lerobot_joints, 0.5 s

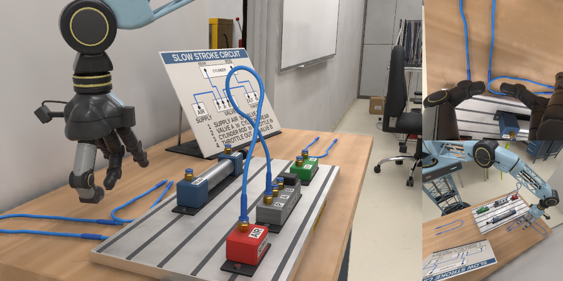R joints -28 78 -1 37 -2 66 121, 883 416 55, -1 -6 -100, -4 -100 6, 27, tips 0 -26 157, 30 125 157, 0 24 160, -30 124 157. Torso joints 647. Base. Camera 604 1073 319, 13 -96 -24, -99 -14 0
{"j1.pos": -27.9, "j2.pos": 78.3, "j3.pos": -0.8, "j4.pos": 37.5, "j5.pos": -2.2, "j6.pos": 66.3, "j7.pos": 120.9, "grip.pos": 18, "thumb_x.pos": 0.0, "thumb_y.pos": -26.2, "thumb_z.pos": 157.5, "index_x.pos": 30.3, "index_y.pos": 124.6, "index_z.pos": 156.8, "middle_x.pos": 0.0, "middle_y.pos": 24.4, "middle_z.pos": 160.2, "ring_x.pos": -30.3, "ring_y.pos": 124.4, "ring_z.pos": 157.3, "t1.pos": 647.3, "forward.pos": 0.0, "left.pos": 0.0, "turn_left.pos": 0.0}

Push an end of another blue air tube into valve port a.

{"j1.pos": -28.0, "j2.pos": 80.3, "j3.pos": -0.9, "j4.pos": 36.7, "j5.pos": -2.1, "j6.pos": 64.6, "j7.pos": 121.0, "grip.pos": 18, "thumb_x.pos": 0.0, "thumb_y.pos": -25.8, "thumb_z.pos": 157.6, "index_x.pos": 30.3, "index_y.pos": 123.9, "index_z.pos": 157.4, "middle_x.pos": 0.0, "middle_y.pos": 23.8, "middle_z.pos": 160.1, "ring_x.pos": -30.3, "ring_y.pos": 124.1, "ring_z.pos": 157.4, "t1.pos": 647.4, "forward.pos": 0.0, "left.pos": 0.0, "turn_left.pos": 0.0}
